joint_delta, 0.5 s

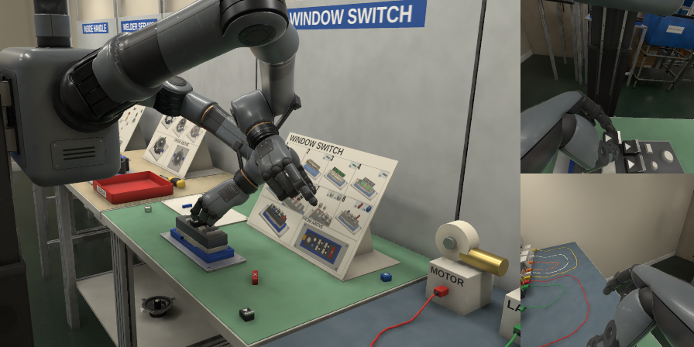R joints 115 84 -125 126 -105 106 24, 397 -377 246, 44 -46 -77, -71 -70 1, 45, tips 17 4 124, 27 88 125, 6 44 75, -13 40 66. L joints 83 7 -100 59 -60 102 94, 354 -34 104, -4 66 -75, 96 23 16, 6, tips 17 -31 123, 25 -61 124, 6 -45 63, -14 -43 56. Torso joints 734. Base. Camera -178 -1046 521, 55 79 -26, 82 -57 2

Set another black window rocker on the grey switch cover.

R500500500500500500500501t500500500i500500500m500500500r500500500 L481467482440498507481494t504483495i499517493m500500500r500500500 B500500500
